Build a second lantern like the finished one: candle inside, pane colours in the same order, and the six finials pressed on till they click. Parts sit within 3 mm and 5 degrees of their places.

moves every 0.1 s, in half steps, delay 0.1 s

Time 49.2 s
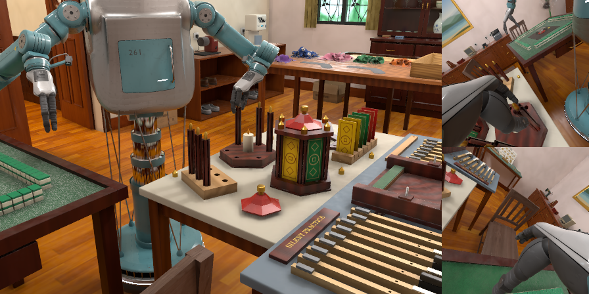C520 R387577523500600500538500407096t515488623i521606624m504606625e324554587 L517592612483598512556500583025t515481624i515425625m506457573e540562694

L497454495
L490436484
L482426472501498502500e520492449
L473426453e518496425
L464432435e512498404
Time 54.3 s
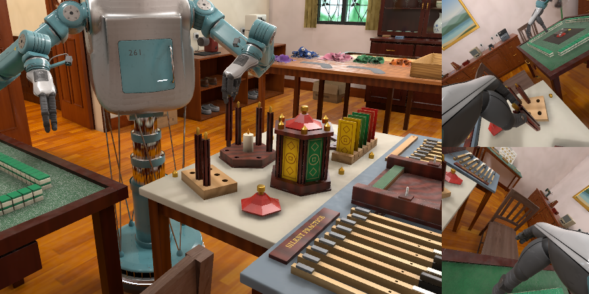C520 R387577523500600500538500407096t515488623i521606624m504606625e324554587 L516574568483598511555500584009t515472625i515439626m507456564e539556646

L585530548
L571536541502502499500
L554540531
L537534521
L521522511
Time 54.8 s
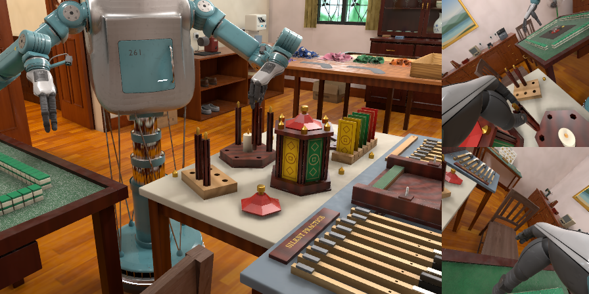C520 R387577523500600500538500407096t515488623i521606624m504606625e324554587 L532582577483598512556500583009t515472625i515439626m507456563e544556657

L509512504
L502506501499502498500
hold
L500500500
hold
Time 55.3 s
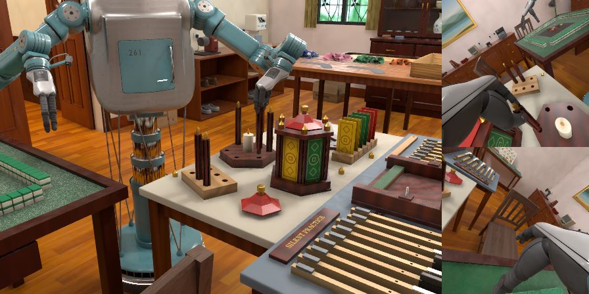C520 R387577523500600500538500407096t515488623i521606624m504606625e324554587 L534584578483598512557499582009t515472625i515439626m507456563e544556657

hold
L500500500
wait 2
L499504498
L498510499502498499500
L498518499501498498500
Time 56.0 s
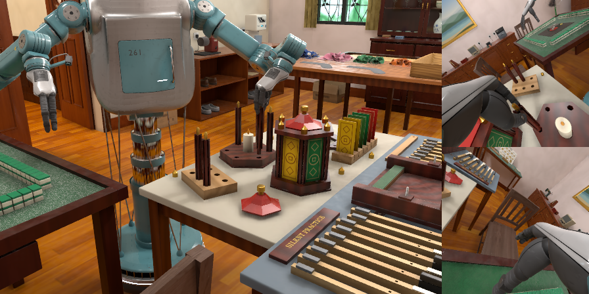C520 R387577523500600500538500407096t515488623i521606624m504606625e324554587 L534585578484598513556499583009t515472625i515439626m507456563e543557657

L498524499
L498530501
L498530501
L500524500
L500518500
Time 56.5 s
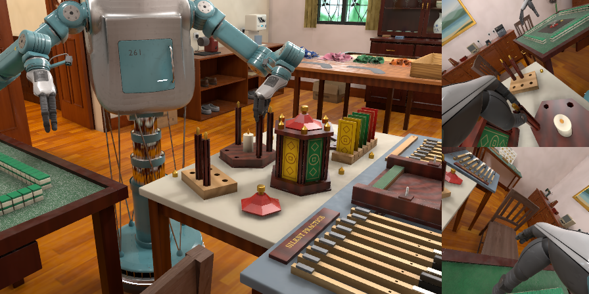C520 R387577523500600500538500407096t515488623i521606624m504606625e324554587 L534592578484598513556498583009t515472625i515439626m507456563e542559658

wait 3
Lt500496499i500504499
L500498500t500499500i500501500
Lt500501500i500499500
Lt500502500i500498500
Lt500502500i500498500
Lt500503500i500497500
Lt500507500i500491500m500500502
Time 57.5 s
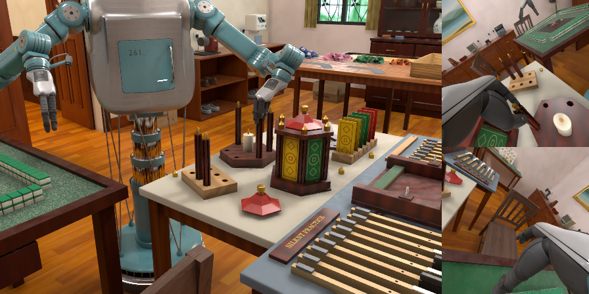C520 R387577523500600500538500407096t515488623i521606624m504606625e324554587 L534593578484598513556498583014t515474625i515436626m507456563e542559658

Lt500505500m500501507
hold
Lm500500506
L500498500i500498500m499500505
L500492500t500505500i500495500
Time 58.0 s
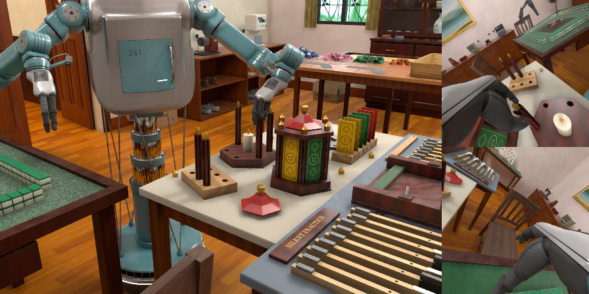C520 R387577523500600500538500407096t515488623i521606624m504606625e324554587 L534593578484598513556498583022t515479625i515428626m507456571e542559658

L498480499
L495464495m500500501
L489448490
L478436481
L465436468m500500501
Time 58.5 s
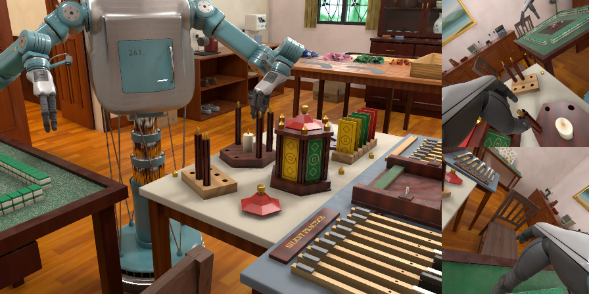C520 R387577523500600500538500407096t515488623i521606624m504606625e324554587 L532584577485598512556498583029t515484625i515423626m506457574e543556655

L449444454500498500500
L435454442
L425468433501498502500
L420478430501498502500
L419486426498496501500
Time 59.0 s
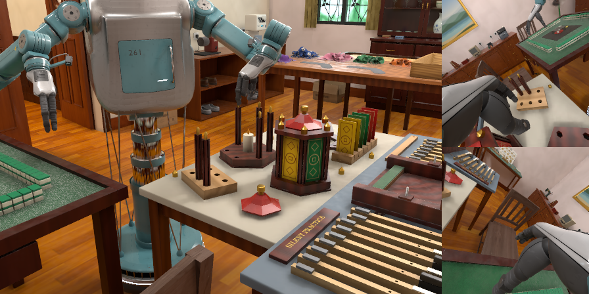C520 R387577523500600500538500407096t515488623i521606624m504606625e324554587 L516572563484598513555498584029t515484625i515423626m506457574e537553638

L419492426498496501500
L417500427
L420508430498498501500
L428522436498498501500
L440534445498498501500
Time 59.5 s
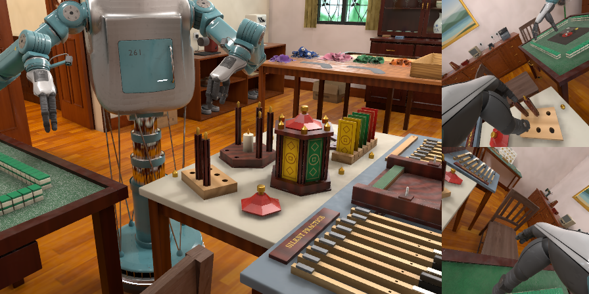C520 R387577523500600500538500407096t515488623i521606624m504606625e324554587 L495572544483598512553499585029t515484625i515423626m506457574e523550622

L456542460498498501500
L470542473498498501500
L484534486
L493522496
hold
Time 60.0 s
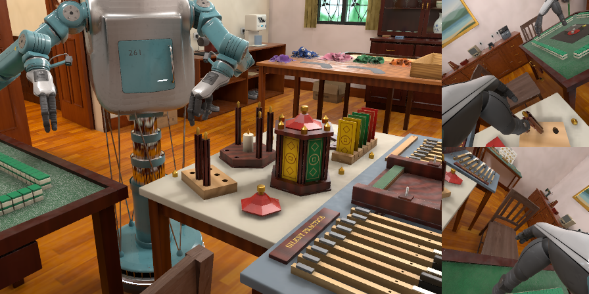C520 R387577523500600500538500407096t515488623i521606624m504606625e324554587 L486581536482598512552499585029t515484625i515423626m506457574e516551619

L500504500
hold
hold
L500516500t500498500i500502500
L498534501t500494500i500506500
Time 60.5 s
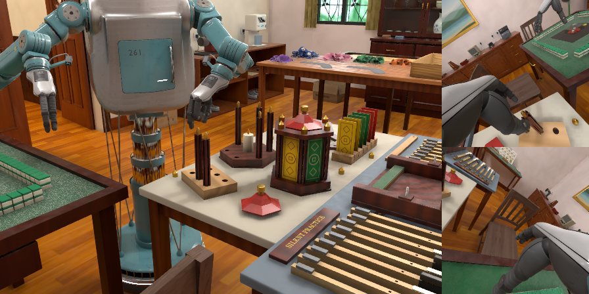C520 R387577523500600500538500407096t515488623i521606624m504606625e324554587 L486582536483598511552500585029t515484625i515423626m506457574e516552619

L498546501
L500544500t500494500i500507500
L501534502t500495500i500507500
L500522500t500495500i500507500
L500510500t500495500i500507500
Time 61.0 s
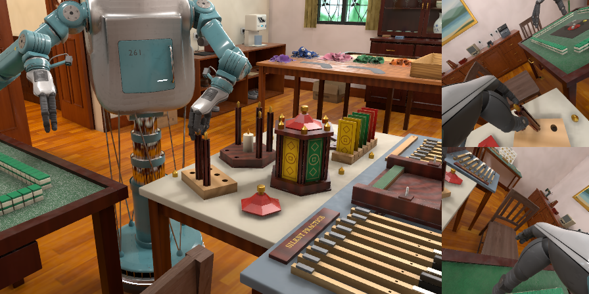C520 R387577523500600500538500407096t515488623i521606624m504606625e324554587 L486592536482598511552499585017t515477625i516432626m506457574e515555620

Lt500495500i500507500
Lt500494500i500507500
Lt500494499i501507499
Lt500497499i500505498
Lt500493498i501509497m500500497
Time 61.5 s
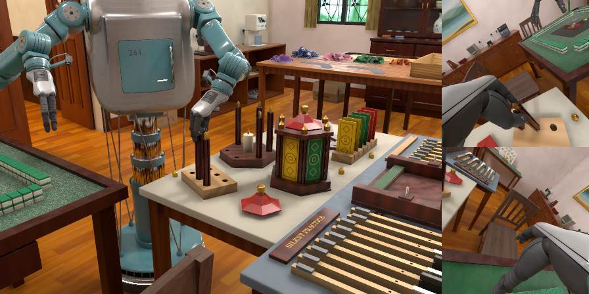C520 R387577523500600500538500407096t515488623i521606624m504606625e324554587 L486593536483598511552500585009t515472625i516438626m506457574e515556620

Lt501491498i501509497
L500496500t501489497m500500497
L500488500m500500497
L500474500t501490498i501509498m500500497
L501456504
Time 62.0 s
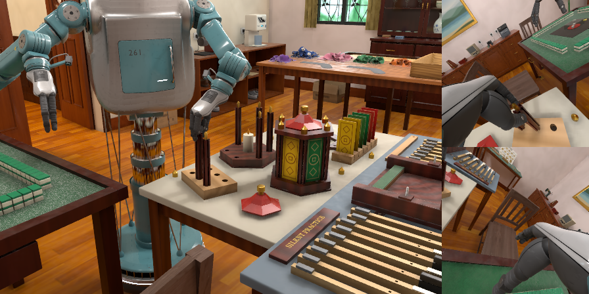C520 R387577523500600500538500407096t515488623i521606624m504606625e324554587 L486592536483598511552499585009t515472624i515439626m506456571e515555620

L505438511t501491498m500500497
L509424525
L516426543m500500497
L523438564
L530458581502502499500m500500497
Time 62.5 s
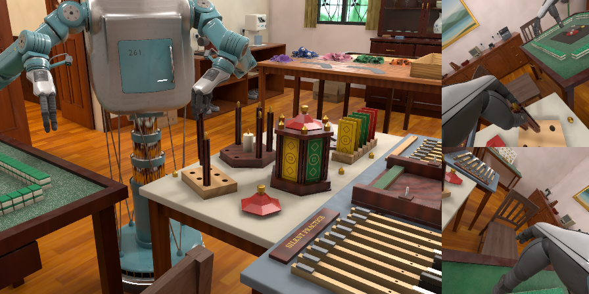C520 R387577523500600500538500407096t515488623i521606624m504606625e324554587 L488575543483598511552500586009t515472625i515439626m506456567e523553624

L533480595502504501500
L535498602501504502500m500500497
L538510606500504500500
L538516606502504499500
L536520606m500499499
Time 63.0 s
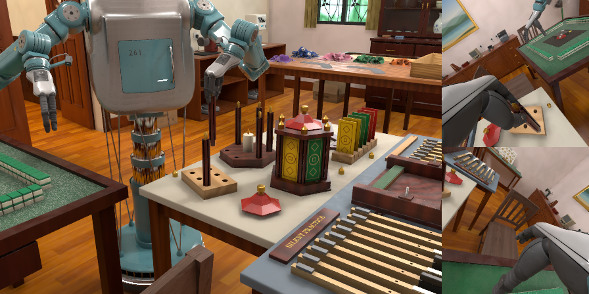C520 R387577523500600500538500407096t515488623i521606624m504606625e324554587 L497572568483598511554500584009t515472625i515439626m506456563e535560645

L535526602502504501500
L534534597
L530538581502504501500
L523540562
L515534542
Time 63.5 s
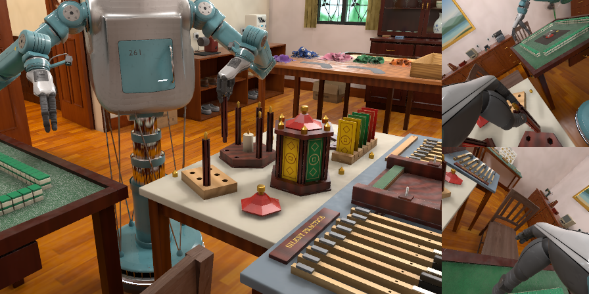C520 R387577523500600500538500407096t515488623i521606624m504606625e324554587 L506580592483598512556500583009t515472625i515439626m506455563e542562670

L508524523
L503514510
hold
L500502500
hold
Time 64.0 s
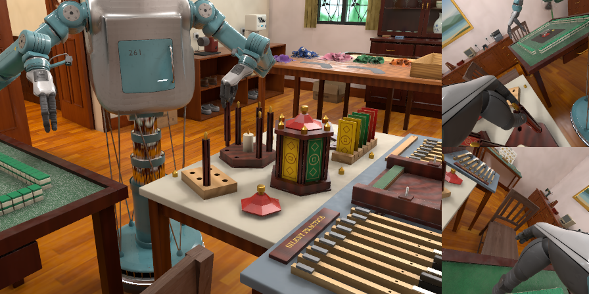C520 R387577523500600500538500407096t515488623i521606624m504606625e324554587 L507584597483598512556499583009t515472625i515439626m506455563e542562675

hold
hold
L500500500
hold
hold
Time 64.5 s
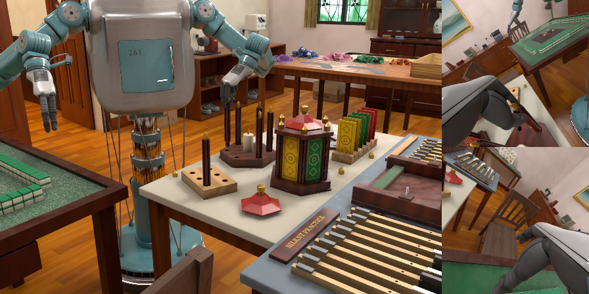C520 R387577523500600500538500407096t515488623i521606624m504606625e324554587 L507584597483598513556499583009t515472625i515439626m506455563e542562675

L500504500
L500508500498498501500
L498514501
L498518501
L498522499
L499522498500498500500
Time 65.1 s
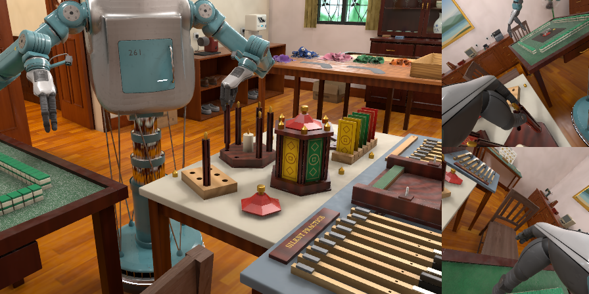C520 R387577523500600500538500407096t515488623i521606624m504606625e324554587 L507588597483598512556500583009t515472625i515439626m506455563e541564676

L500522500
L500522500
L500520500
L500514500
L500506500
